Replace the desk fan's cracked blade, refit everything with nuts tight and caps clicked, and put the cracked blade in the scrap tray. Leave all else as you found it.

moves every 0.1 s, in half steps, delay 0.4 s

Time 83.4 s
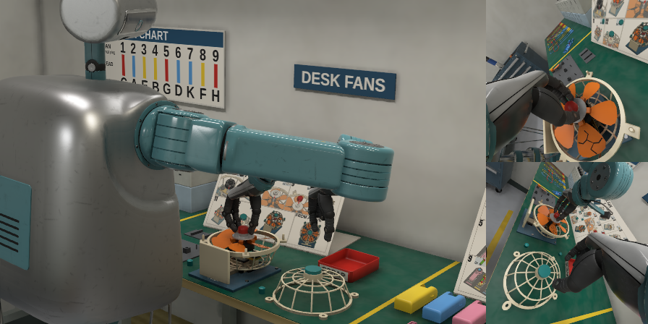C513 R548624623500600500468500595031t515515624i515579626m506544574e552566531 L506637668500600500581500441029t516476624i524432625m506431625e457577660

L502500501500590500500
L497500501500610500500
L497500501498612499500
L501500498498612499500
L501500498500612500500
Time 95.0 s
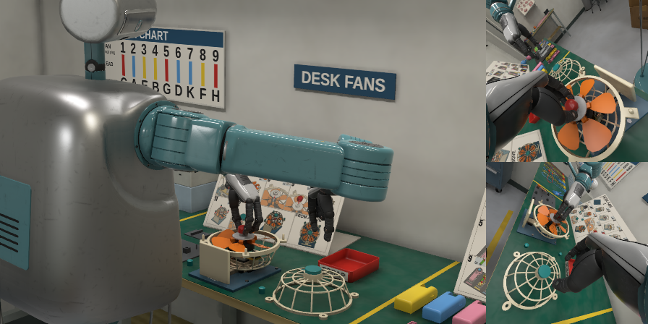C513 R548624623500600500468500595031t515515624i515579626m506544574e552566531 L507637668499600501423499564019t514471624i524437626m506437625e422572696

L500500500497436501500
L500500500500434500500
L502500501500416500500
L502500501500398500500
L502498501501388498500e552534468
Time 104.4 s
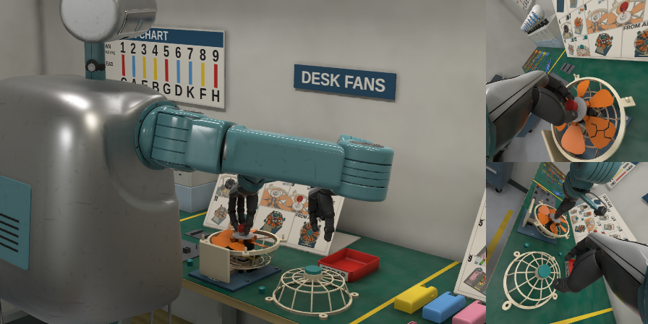C513 R548624623501600500468500595031t515515624i515579626m506544574e552566531 L506637668500600499558499418018t513471624i524437625m506437625e452578667

hold
Lt503490498i499505499m500504499
Lt500499500i500501500m500501500
Lt500501500i500499500m500499500
Lt500501500i500498500m500498500
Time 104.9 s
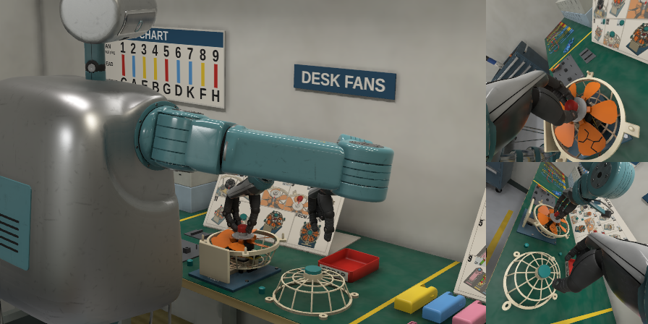C513 R548624623500600500468500595031t515515624i515579626m506544574e552567531 L506637668500600500581500441018t513471624i524437625m506437625e457576660

Lt500501500i500497500m500497500
Lt500501500i500497500m500497500
Lt501505499i500494500m500493500
Lt502505499
hold
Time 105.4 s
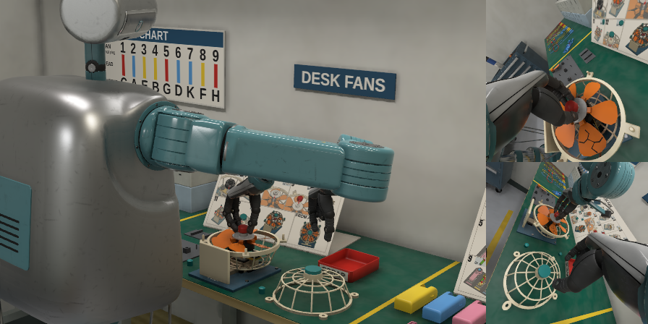C513 R548624623500600500468500595031t515515624i515579626m506544574e552567531 L506637668500600500581500441023t513474625i524435625m506436625e457576661

Lt502501500
L500500500500522500500
L502500501500564500500m501500500e477490547
L502500501500598500500
L499500502499610502500
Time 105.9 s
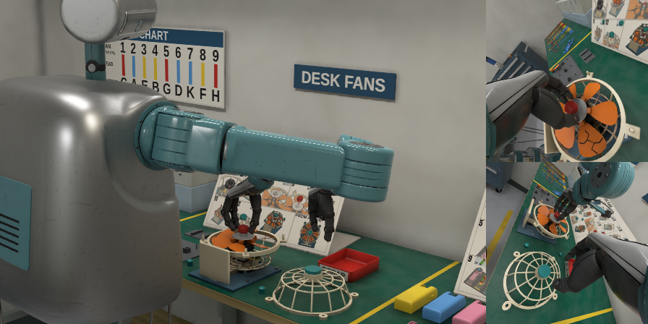C513 R548624623500600500468500595031t515515624i515579626m506544574e552567531 L506637668500600500581500441035t514479624i524429625m506428625e457576661

L500500500499612502500
L501500498500612500500
L501500498498612499500
L500500500498612499500
L500498500500612500500
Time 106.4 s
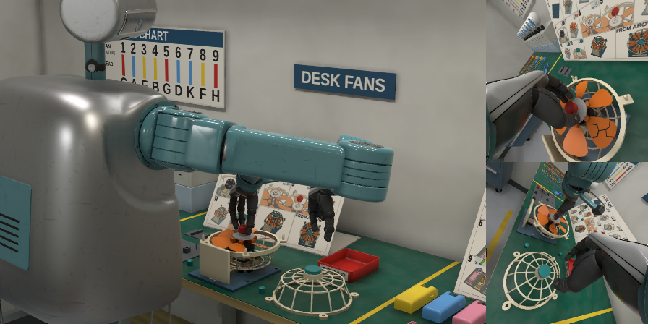C513 R548624623500600500468500595031t515515624i515579626m506544574e552566531 L507637669500600500523500403035t515479624i524429625m507428625e447572676

L501500498500612500500
L501500498497612501500e432470544
L500500500497612501500
L500498500498602499500e468458518
L502498501498578499500
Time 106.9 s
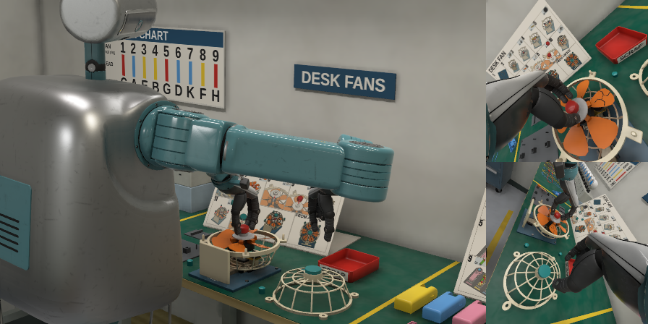C513 R548624623500600500468500595031t515515624i515579626m506544574e552566531 L507637669500600501429500429035t515479624i524429625m507428625e430566693

L504498502498558499500
L504500502498552499500
L503498503498550499500
L504498502500552500500e495534502
L501500498500556500500e489570504
